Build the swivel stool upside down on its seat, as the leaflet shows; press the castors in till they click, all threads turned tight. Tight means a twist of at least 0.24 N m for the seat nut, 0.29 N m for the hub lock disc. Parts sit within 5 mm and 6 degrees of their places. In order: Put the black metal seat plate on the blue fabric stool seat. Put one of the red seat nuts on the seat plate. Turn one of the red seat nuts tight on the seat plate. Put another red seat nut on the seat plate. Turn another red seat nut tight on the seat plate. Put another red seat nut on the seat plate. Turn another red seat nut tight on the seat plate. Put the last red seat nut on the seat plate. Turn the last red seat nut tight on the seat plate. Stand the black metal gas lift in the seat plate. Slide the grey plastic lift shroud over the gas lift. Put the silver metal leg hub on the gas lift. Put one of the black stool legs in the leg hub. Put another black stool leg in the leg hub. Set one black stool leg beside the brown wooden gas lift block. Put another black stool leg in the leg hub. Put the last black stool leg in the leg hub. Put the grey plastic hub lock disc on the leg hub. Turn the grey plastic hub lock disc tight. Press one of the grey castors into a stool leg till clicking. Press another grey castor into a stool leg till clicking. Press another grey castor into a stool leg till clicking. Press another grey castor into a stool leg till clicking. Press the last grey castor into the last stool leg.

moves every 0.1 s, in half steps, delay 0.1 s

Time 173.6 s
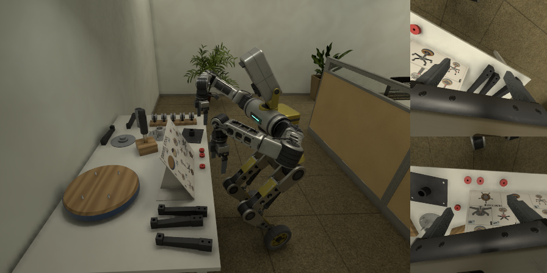C530 R498647544500600500533500405110e508604615 L517659453500600500533500405110e576616413

hold
R500498500 L500498500
R500490500e500490500 L500490500e500490500
R500480500e500478500 L500480500e500478500
R500470500e500470500 L500470500e500470500
R500462500e500464500 L500464500e500464500
R500454500e500458500 L500454500e500458500
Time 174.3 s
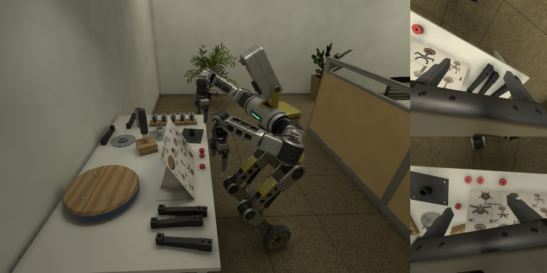C530 R498643544500600500533500405110e508599615 L517655453500600500533500405110e576611413

R500448500e500454498 L500446500e500454502
R500452500e500456500 L500452500e500456500
R500456500e500456500 L500458500e500458500
R500460500e500458500 L500460500e500458500
R500460500e500460500 L500458500e500458500
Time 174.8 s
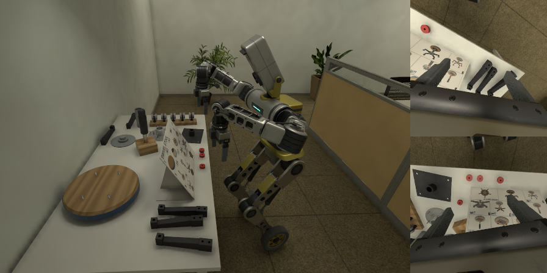C530 R498630544500600500533500405110e508587615 L517642453500600500533500405110e576599414

R500458500e500460500 L500458500e500458500
R500460500e500460500 L500460500e500460500
R500464500e500460500 L500464500e500462500
R500462500e500460500 L500462500e500460500
R500460500e500460500 L500462500e500460500
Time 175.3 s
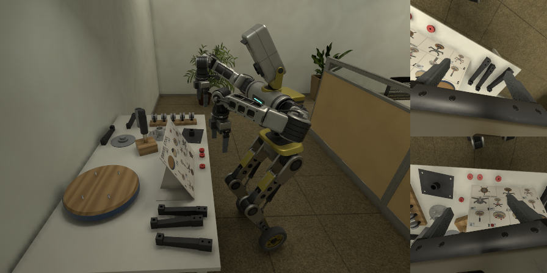C530 R498619544500600500533500405110e508576615 L517631453500600500533500405110e576588414

R500458500e500460500 L500458500e500460500
R500462500e500460500 L500462500e500462500
R500462500e500460500 L500462500e500460500
R500460500e500460500 L500460500e500460500
R500460500e500460500 L500460500e500460500
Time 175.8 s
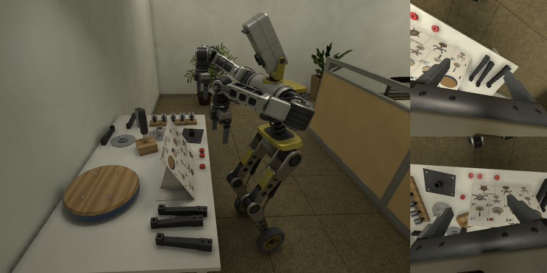C530 R498608544500600500533500405110e508565615 L517620454500600500533500405110e576577414

R500460500e500460500 L500460500e500460500
R500460500e500460500 L500460500e500460500
R500462500e500460500 L500460500e500460500
R500462500e500460500 L500460500e500460500
R500460500e500462500 L500462500e500460500
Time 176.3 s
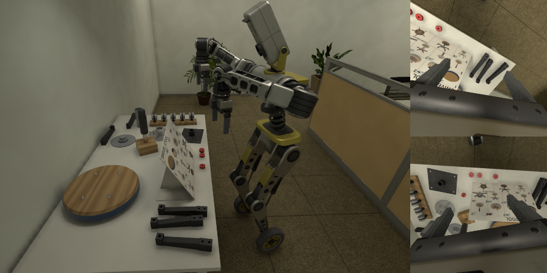C530 R498597544500600500533500405110e508554615 L517608453500600500533500405110e576566414

R500466500e500464500 L500466500e500464500
R500476500e498468502 L500474500e500468498
R500484500e498478502 L500484500e500478498
hold
hold
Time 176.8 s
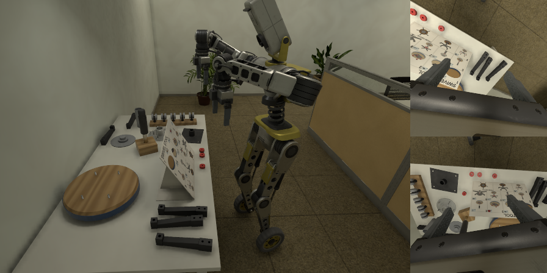C530 R498589544500600500533500405110e508545615 L517600454500600500533500405110e576557413

hold
hold
hold
R496534528500524496460
R492568556503550492460
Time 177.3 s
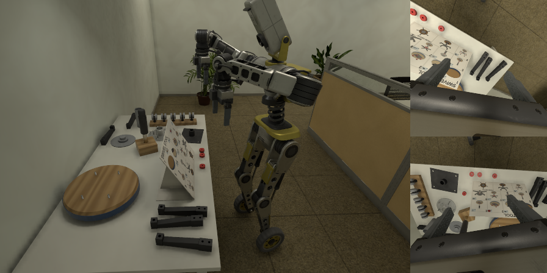C530 R498589545500600500531500405104e508545615 L517600453500600500533500405110e576557413

R489582569501560490479
R489582567501560490500
R492582564499558490500e530544560
R492580564499558490500
R492578564497558492500
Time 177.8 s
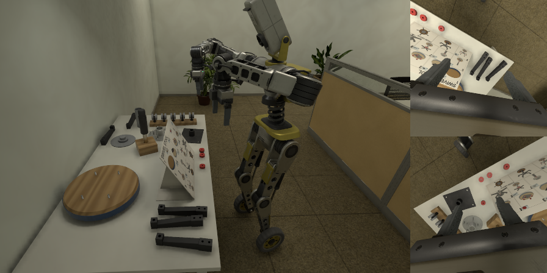C530 R495612563510600497475500403070e513557631 L517600453500600500533500405110e576557413

R490580563497558492500
R490580563495558492500
R488580561495558492500
R488580561494558494500
R488578561492558495500
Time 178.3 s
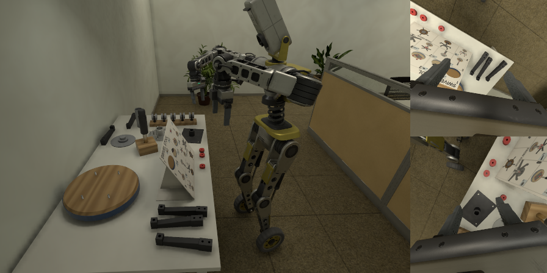C530 R492634580514598486427500431068e525570645 L517600454500600500533500405110e576557413

R488578563492558495500
R486580563492558495500 L500500500
R484580561490558497500
R484580561490558499500
R484578563492560499500
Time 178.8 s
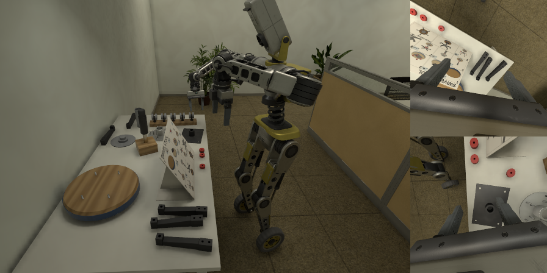C530 R488657598506596472402500481068e538577653 L517600453500600500533500405110e576557413

R484578563492560499500
R482580563490558501500
R482580561490556503500
R481584543494548506500
R480582523496538504500
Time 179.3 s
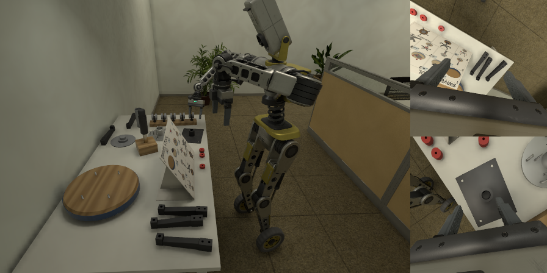C530 R483679614487593465407501536068e540579654 L517600454500600500533500405110e576557413

R487552509498522502500e473516484
Re498508498
hold
hold
hold
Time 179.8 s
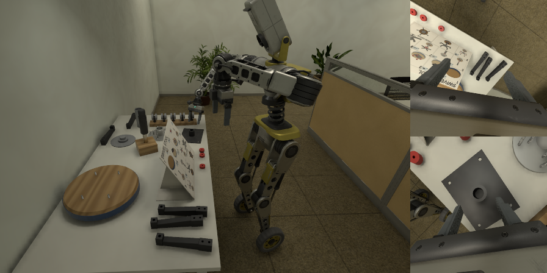C530 R481688616481592466412500548068e535582651 L517600454500600500533500405110e576557413

hold
R500500498
hold
R498500498
hold
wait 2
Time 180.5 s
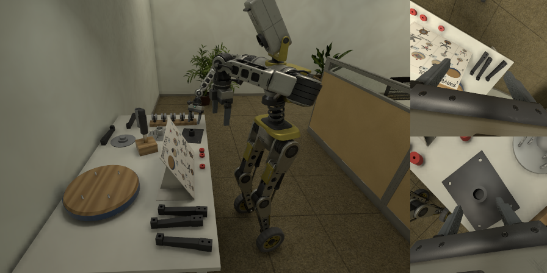C530 R481688616482592466412500548068e534582651 L517600453500600500533500405110e576557413

R493538487
R484574473
R482580471
R486568475
R489556479
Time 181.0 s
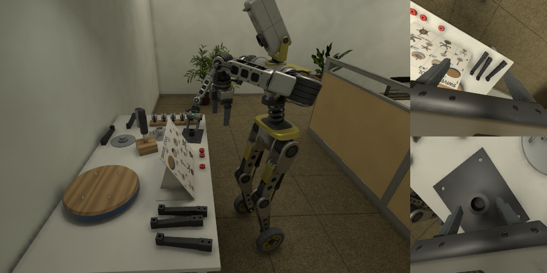C530 R478702611482592466412500548068e526589644 L517600453500600500533500405110e576557413

R491544483
R495526492
hold
hold
hold
hold
